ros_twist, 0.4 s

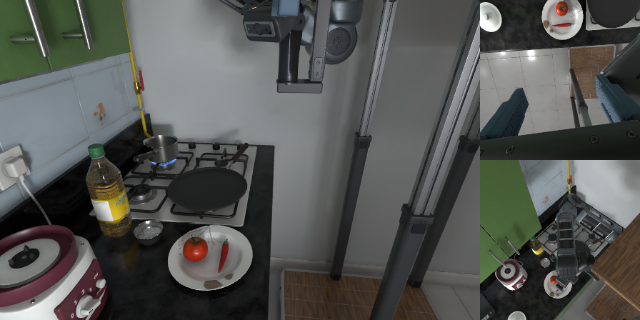R 442 368 1439, 7 1 -100, 12 -99 0, 94. Camera 447 864 1424, 12 -88 -46, -99 -13 -2

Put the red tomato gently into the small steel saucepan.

twist: {linear: {x: 0.057, y: 0.054, z: -0.051}, angular: {x: 0.01, y: -0.13, z: 0.04}}
gripper: {position: 0.094}
